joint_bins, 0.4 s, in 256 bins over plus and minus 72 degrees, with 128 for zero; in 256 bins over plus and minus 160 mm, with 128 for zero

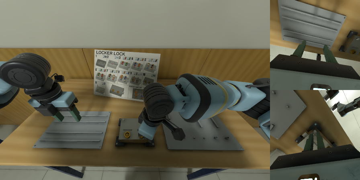R joints 119 25 -88 122 90 -91 -144, 377 -57 58, 1 0 -100, -87 49 -1, 13. L joints 127 60 -85 125 100 -97 66, 411 261 126, 0 0 -100, 0 -100 0, 60. Torso joints 378. Base. Head 0 40. Camera 210 0 440, 77 0 -64, 0 -100 0

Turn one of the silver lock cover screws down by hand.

125 128 126 128 125 130 90 30 127 128 127 128 127 129 128 139 131 128 128 128 128 128
